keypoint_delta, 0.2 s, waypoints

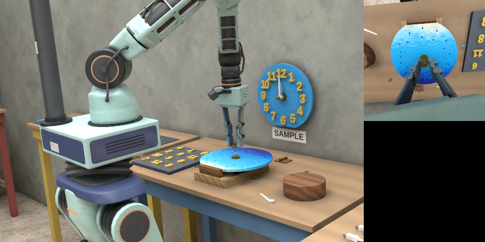R 140 419 1549, 0 100 0, -79 0 61, 24. Base. Camera 535, -2 21 98, 100 8 0

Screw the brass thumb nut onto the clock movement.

R501510499482500515519500486 B500500500
